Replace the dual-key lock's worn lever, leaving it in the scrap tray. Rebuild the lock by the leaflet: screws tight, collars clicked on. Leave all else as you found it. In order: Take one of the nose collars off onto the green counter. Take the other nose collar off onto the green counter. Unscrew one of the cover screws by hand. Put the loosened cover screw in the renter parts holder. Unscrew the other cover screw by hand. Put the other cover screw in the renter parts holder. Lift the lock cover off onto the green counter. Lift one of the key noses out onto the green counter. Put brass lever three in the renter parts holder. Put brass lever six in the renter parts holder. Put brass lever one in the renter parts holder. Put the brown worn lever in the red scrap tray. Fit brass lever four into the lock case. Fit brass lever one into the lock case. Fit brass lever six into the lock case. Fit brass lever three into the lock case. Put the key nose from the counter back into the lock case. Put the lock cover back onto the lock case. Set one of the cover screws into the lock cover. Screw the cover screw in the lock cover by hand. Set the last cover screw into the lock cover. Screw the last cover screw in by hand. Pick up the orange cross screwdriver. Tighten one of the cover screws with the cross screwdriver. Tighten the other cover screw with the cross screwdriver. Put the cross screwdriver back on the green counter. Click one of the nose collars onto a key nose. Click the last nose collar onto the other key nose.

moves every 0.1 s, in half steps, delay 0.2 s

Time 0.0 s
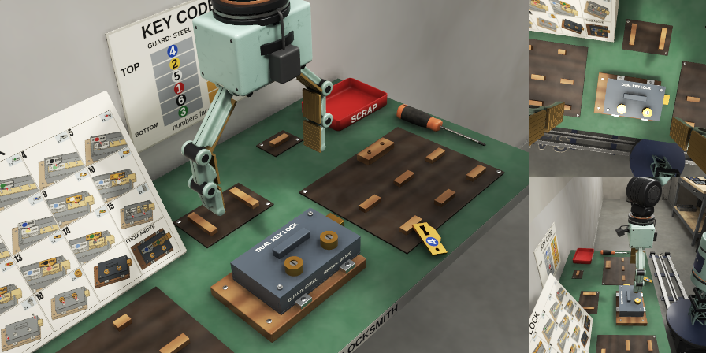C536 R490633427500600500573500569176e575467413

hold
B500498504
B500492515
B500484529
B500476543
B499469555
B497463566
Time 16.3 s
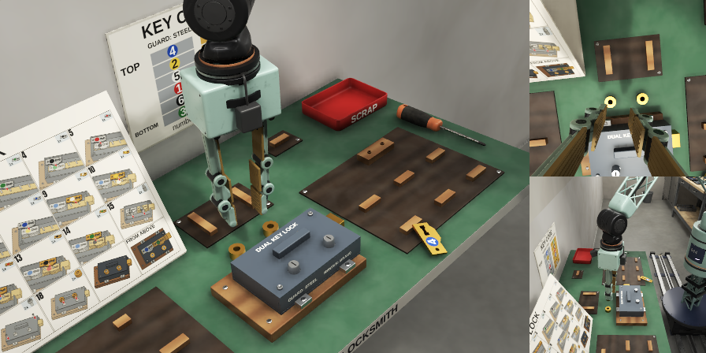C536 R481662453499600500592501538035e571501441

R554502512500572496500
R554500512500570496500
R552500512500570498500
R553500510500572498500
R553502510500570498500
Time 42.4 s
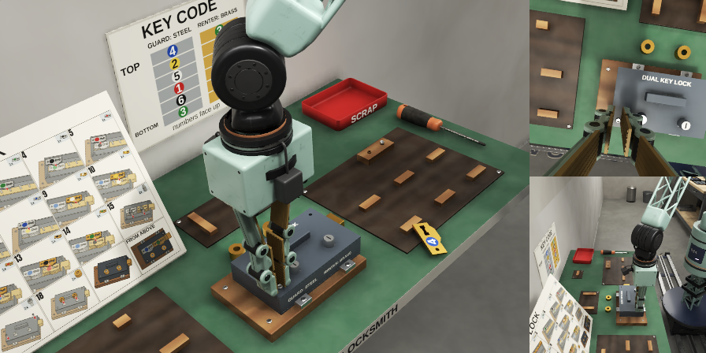C536 R490670419501600500572499569012e571500421

R524500467
R495502476
R470502503
R463500524
R476502533
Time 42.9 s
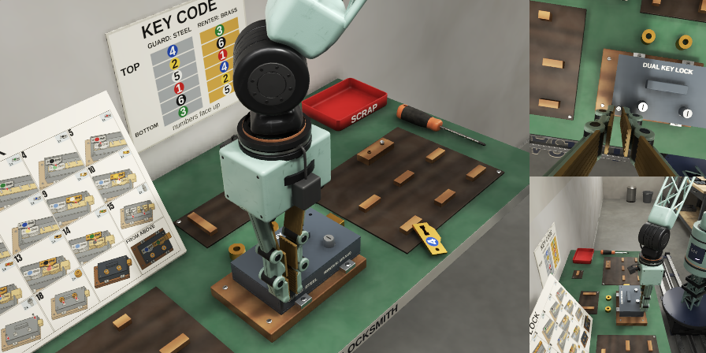C536 R493670414499600500572501569013e573497418

R505500524
R530500499
R539500475
R531500470
R508500485
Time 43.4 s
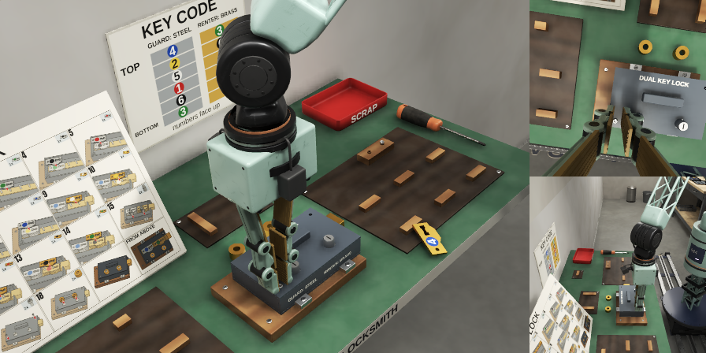C536 R492670418499600499572501569014e573497420

R488500503
R481500512
R487500512
hold
hold
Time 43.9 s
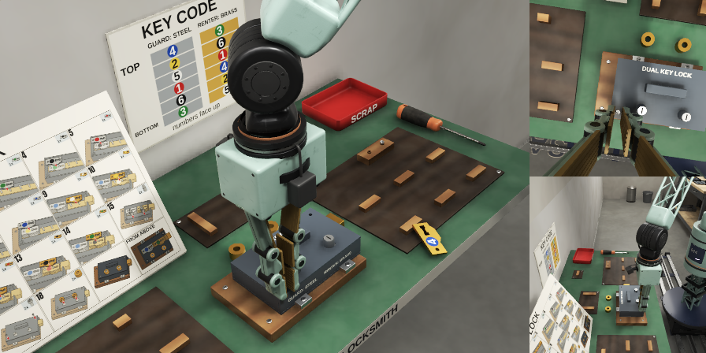C536 R492670416500600500572500569012e572498419

hold
R491500509
R484500518
R492500521
R507500511
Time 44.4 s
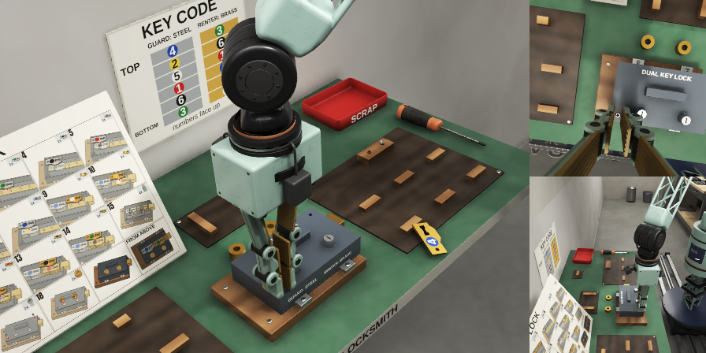C536 R491670417500600500572500569012e572499420

R525498491
R537500474
R529500470
R510500483
R490500501
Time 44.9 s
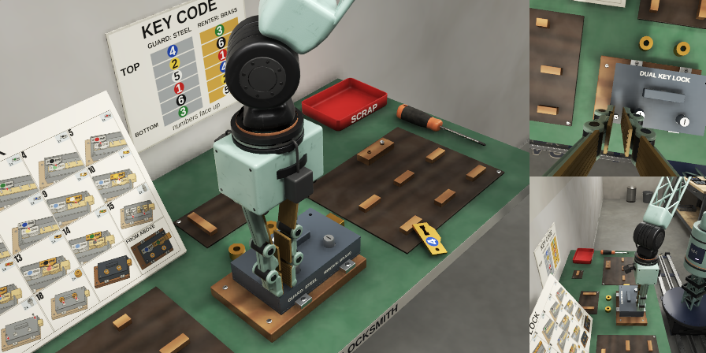C536 R493670417499600499572502569014e573497420

R483500512
R487502514
hold
hold
R500500500502500500488
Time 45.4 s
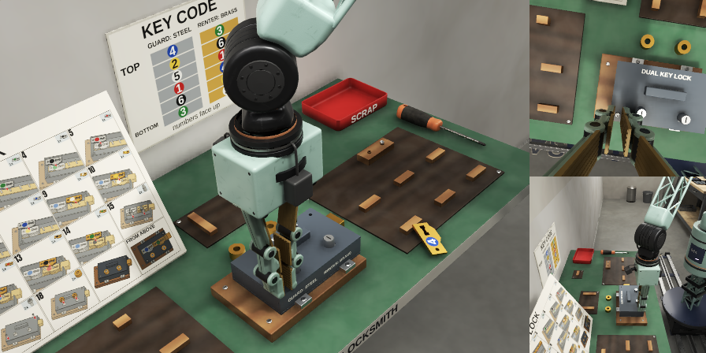C536 R492670417500600499572500569012e572499420

hold
hold
hold
hold
hold
